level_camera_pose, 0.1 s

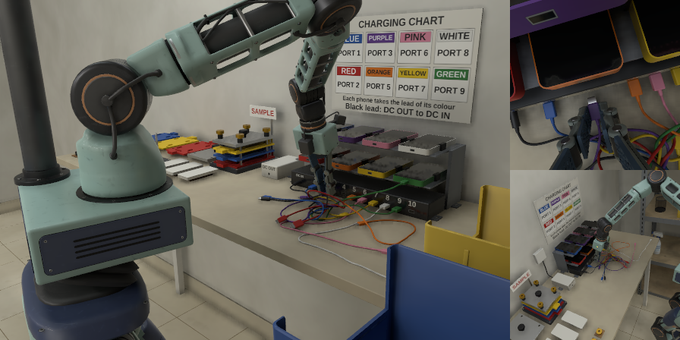R 176 383 1107, 21 96 20, 69 0 -72, 15. Base. Camera 417, -1 28 96, 100 3 0
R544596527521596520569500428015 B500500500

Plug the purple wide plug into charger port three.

R544596527521596520570500428000
